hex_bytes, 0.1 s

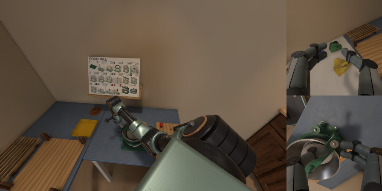R -176 689 471, 0 100 0, -62 0 79, 24, tips 0 -21 129, 12 20 131, -12 20 131. L -583 532 -58, -91 34 23, 36 39 85, 32, tips 0 25 145, 12 -24 147, -12 -24 147. Base. Head -48 40. Camera 896, 0 64 77, 100 0 0

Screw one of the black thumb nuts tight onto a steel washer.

8017FC7F6800800800CF2800800800800800800800800800800800800800800800BD7800800800800800800800800800800800800800800
